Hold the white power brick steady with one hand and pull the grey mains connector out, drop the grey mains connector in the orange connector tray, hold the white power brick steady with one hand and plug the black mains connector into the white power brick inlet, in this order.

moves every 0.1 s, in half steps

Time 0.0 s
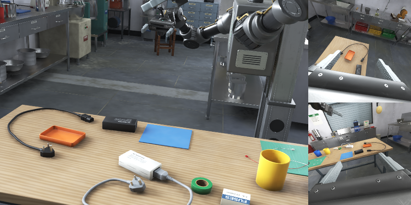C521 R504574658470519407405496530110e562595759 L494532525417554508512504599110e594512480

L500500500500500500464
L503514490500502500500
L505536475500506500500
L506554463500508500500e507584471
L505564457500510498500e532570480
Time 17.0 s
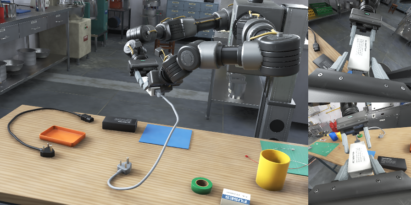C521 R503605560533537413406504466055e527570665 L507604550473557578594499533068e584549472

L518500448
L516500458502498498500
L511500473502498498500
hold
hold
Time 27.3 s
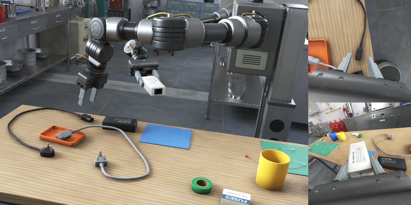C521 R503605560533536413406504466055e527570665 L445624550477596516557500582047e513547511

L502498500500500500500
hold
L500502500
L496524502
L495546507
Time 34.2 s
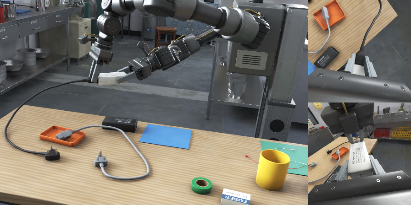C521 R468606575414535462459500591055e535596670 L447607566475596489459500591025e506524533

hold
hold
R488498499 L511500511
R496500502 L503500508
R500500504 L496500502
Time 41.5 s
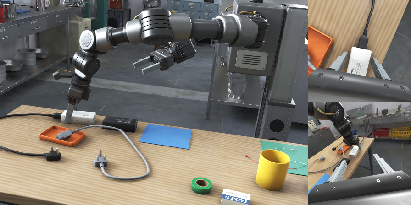C521 R489598586414534461459500591080e529591683 L430635548472596502505499600072e503546528

L512424501
L516412498
L516406498
L514410498
L510424501
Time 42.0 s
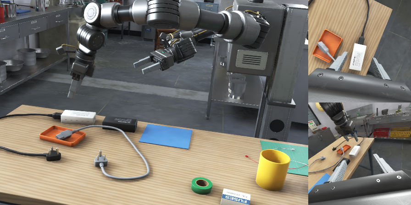C521 R490597586414534461459500591080e529591683 L434612547472596502505499600072e508532523

L508444501
L506472499
L502490500
L500500500
hold
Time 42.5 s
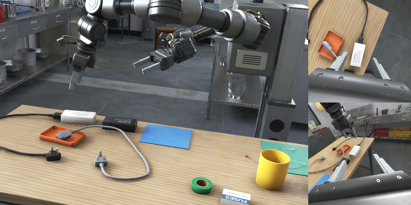C521 R490597586414534461459500591080e529591683 L434606547472596502505499600072e509528522

hold
hold
hold
hold
hold
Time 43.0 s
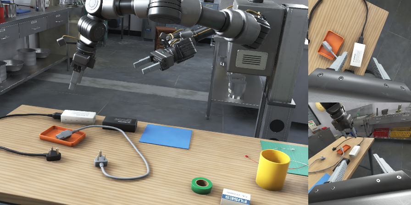C521 R490597586414534461459500591080e529591683 L434607547472596502505499600072e509528523

hold
hold
hold
hold
hold
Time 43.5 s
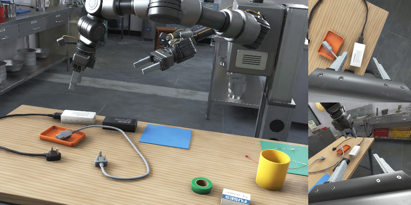C521 R490597586414534461459500591080e529591683 L434607547472596502505499600072e509528523

done
